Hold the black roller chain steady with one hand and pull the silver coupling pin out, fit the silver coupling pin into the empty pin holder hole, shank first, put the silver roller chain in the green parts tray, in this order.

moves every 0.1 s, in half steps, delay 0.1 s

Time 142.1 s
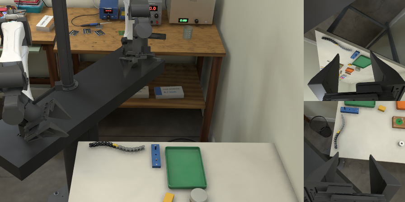C537 R447704480559580510504509400075 L493705558501589454580527553075

hold
R501500501496492501500 L500500497501500499500
R503500506490482502460 L500500494503502497460
R503500511482466502460 L500500489506504494460
R504502515473450502460 L500498483507504493460
R504504518466438503463 L500498477508506489465
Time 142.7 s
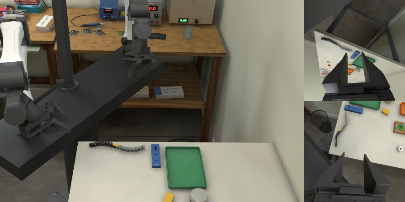C537 R447704481557581512519501402036 L493705557502590456582524553024

R504504518463430503500 L498500476510508487500
R503506517463426503500 L497502472513510484500
R503508514465424502500 L494502466514510483500
R503510511466424500500 L492504462515512481500
R502512510465424499500 L488506461515512479500
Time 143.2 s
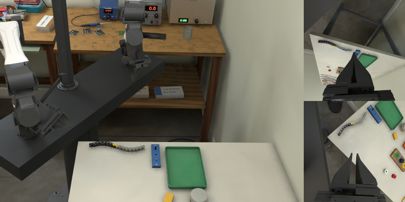C537 R448705485547587518569477432010 L493705550510593464587509548000

R499514507466424498500 L487508459517514477500
R500514506469424498500 L484508459515514476500
R501516501470422499500 L481510459515516476500
R501518499470422499500 L481512459512516476500
R501518496472422498500 L478514459512516476500
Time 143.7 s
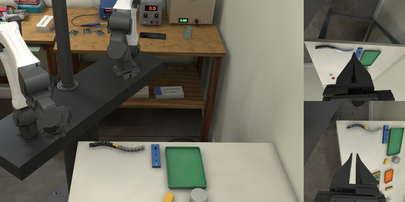C537 R448708487535591521594466493010 L489707540524593473592487538000

R504518493473422496500 L475516459512516476500
R507518490476422496500 L474518458512516476500
R508520489476420496500 L473520459511516474500
R511520486476420496500 L473522462511516474500
R515518484477420497500 L473522465510516473500
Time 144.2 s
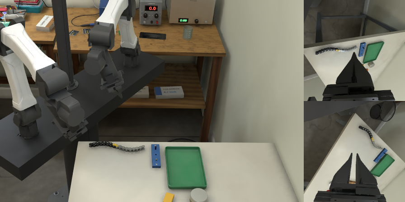C537 R450713485523595521572469562010 L482711529541589477591464523000

R521518484479420496500 L470524465510516473500
R527518484479418496500 L470526465510516473500
R531520485482418496500 L470528468508518474500
R535520487483418497500 L469528472508518474500
R539520491483420497500 L470530474508516474500
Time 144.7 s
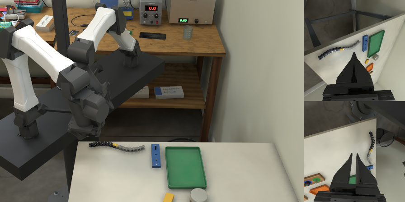C537 R455717482514597518522479595010 L476717522554581477584447509000

R544520495483418497500 L471532475508516474500
R548520499483418497500 L473530476508516474500
R552522506484418499500 L477530478507516476500
R555524512487420499500 L483524483504512482500
R544520512490438499500
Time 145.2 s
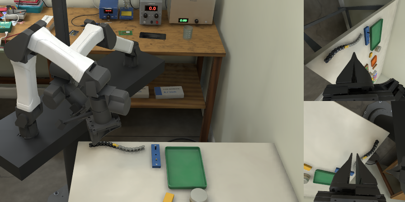C537 R466722482505599511458492590010 L469724517566570474572431496000

R526512508
hold
hold
hold
L507506498500508497500
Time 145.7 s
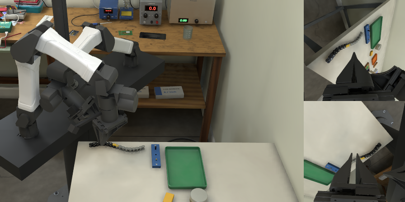C537 R470724483504599509440495580010 L469725516567569473571430495000

R503500500499498501500 L514512497497516497500
R511506511497498503500 L521518495494524497500
R523514522494500503500 L525524491494530497500
R537524539492500506500 L525534483493532496500
R547530549490502507500 L518540476493530496500
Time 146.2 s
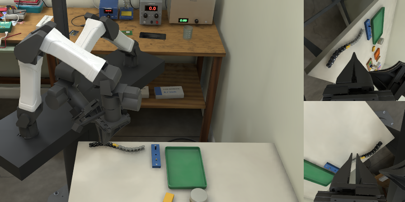C537 R473726486502600507440496580010 L473729515562567460568428486000

R547534555490502507500 L511540472494524497500
R540534553490500507500 L504538470496518499500
R528532549 L500530475497512500500
R516532541497500503500 L498524482499508499500
R506526531
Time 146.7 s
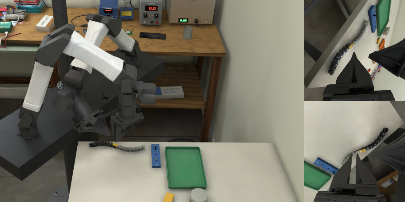C537 R482734499497600501440497580010 L474738508556564447564426478000

R502520518
R500512508
R500506503
hold
hold
R500510503 L501516496500502503500
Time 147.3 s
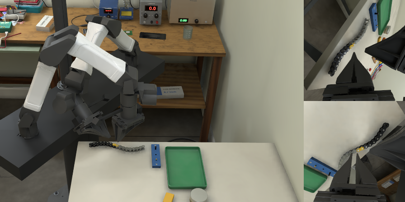C537 R482736502497600501440497580010 L474738508556564447563426478000

R499518507497502500500 L503528491500502506500
R499522507 L501532493
R499524507 L500528497
R499524507 L497522503503500503500
R497522509 L494520506506502506500
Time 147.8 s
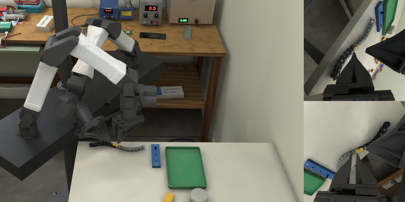C537 R482740503497600500441498581010 L474743507554565446565427478000

R499518507 L489526511509502511500
R499514504497500500500 L483538517513504515500
L479546521514504520500
L472554523516504524500
L469554520516504527500
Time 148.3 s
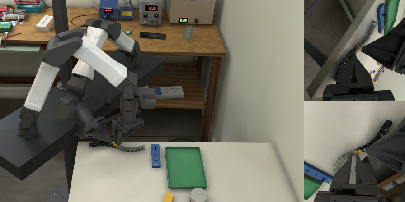C537 R482744505497600499441499580010 L474745508554567448565428475000

hold
hold
hold
hold
hold
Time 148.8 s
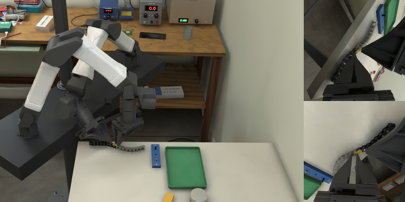C537 R482744505497600499441499580010 L475745508554567449565428475000

hold
hold
hold
hold
R499504501
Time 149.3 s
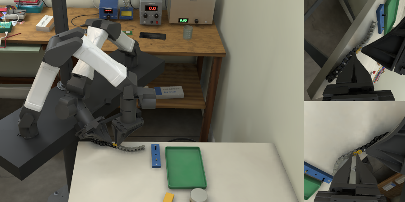C537 R482744505497600499441499580010 L475745508554567449565428475000

R499506504500502500500
R499508501 L469552520
R500508500
hold
R500506500
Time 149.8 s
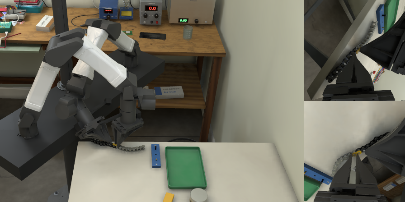C537 R481745505497600499441499581010 L475745509554567449565428475000

hold
hold
hold
R500504500500500500490
hold
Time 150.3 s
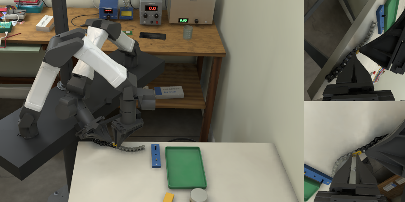C537 R481745505497600499441499581010 L475745509554567449565428474000

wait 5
R500502503
R500500503
R500498500
R501496501
R500494503
R501492501
R500490503
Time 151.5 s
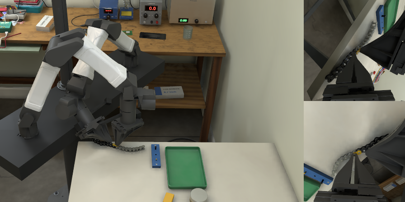C537 R481745505497600499441499581005 L475745509554567449565428474000

R500490503
hold
R499494501
hold
hold
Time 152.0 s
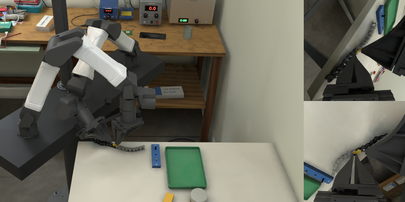C537 R481744505497600499441499581005 L475745509554567449565428474000

R500500500
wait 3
R499498501500500500510
R500498500500500500508
R500500500
R500502503
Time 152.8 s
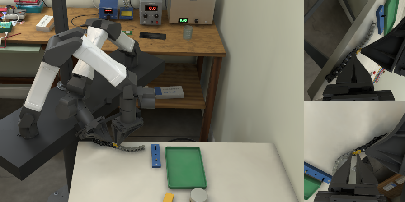C537 R482744505497600499441499581013 L475745509554567449565428474000

R499504501
R499506501
R500506500
R500504500
hold
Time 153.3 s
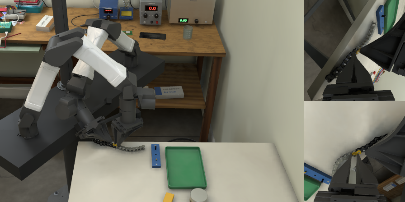C537 R481745505497600499441499581013 L475745509554567449565428474000

hold
R500500500500500500487
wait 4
R500498500
R500496500
R501490501
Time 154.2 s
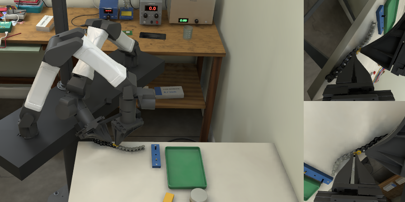C537 R481745505497600499441499581005 L475745509554567449565428474000

R500486500
R500482500
R499480501
R500480500
R500484500
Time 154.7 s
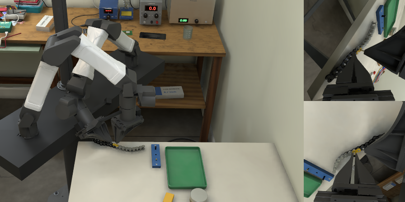C537 R481741505497600499441499581005 L475745509554567449565428474000

R500490500
R500494500
hold
hold
R511482497 L473538507509504523500
R520470497 L480526500504502515500
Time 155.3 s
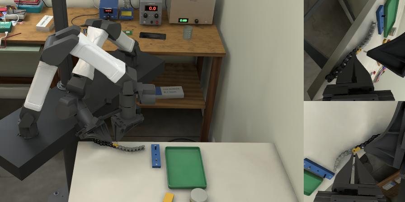C537 R481739505497600499441499581005 L475745509554567449565428474000

R516474498500498500500 L486514495499502510500
R507488498 L493500493496500507500
L494482500496500504500
R507498498500498500500 L493466513
R535494492500490500500 L505454538499500504500
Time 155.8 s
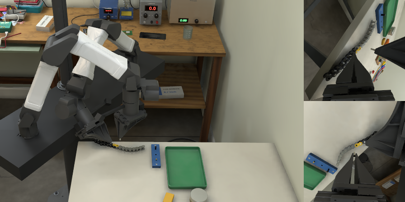C537 R484735504497600499441499580005 L475743508555565447564427477000

R568490485500482500500 L518454565
R590490479500476500500 L532458584
R596490476500476500500 L539464591500500503530
R592494475500476500500 L538468587
R583498478500476500500 L535474579
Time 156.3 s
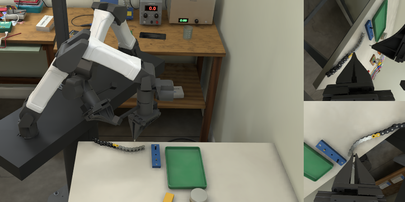C537 R500733501498600499430499572005 L480733523554565447565427477006

R570504482499480501500 L529478565
R558508487499484501500 L523482553
R541514490500488500500 L517486539
R524518493500492500500 L512490528
R513514496 L507494515
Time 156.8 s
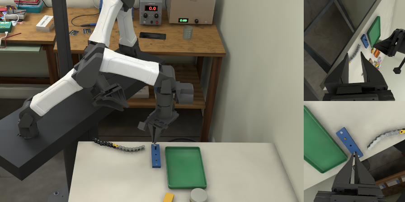C537 R515734497498600498420499560005 L487728537554565447565428478030

hold
L500500503
hold
R499502499
R497508494501498501500
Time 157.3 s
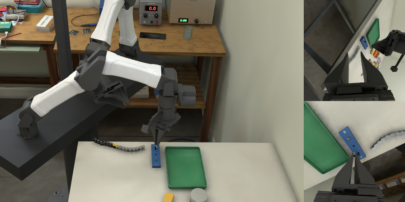C537 R517736497498600498419500559005 L488727539554565447565428478030

R497516492
R498520490501498501500
R500520494501498501500
R499520496
R500518497
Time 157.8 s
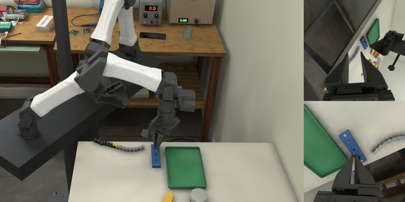C537 R517739495497600499419498558005 L488727539554565447565428478030

hold
hold
hold
R500506500
R500510500
R501510501
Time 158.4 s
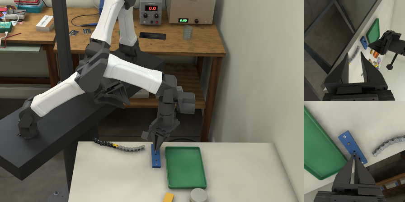C537 R517741495497600499419498558005 L488727539554565447565428478030

R501510501
hold
hold
hold
hold
R499504501
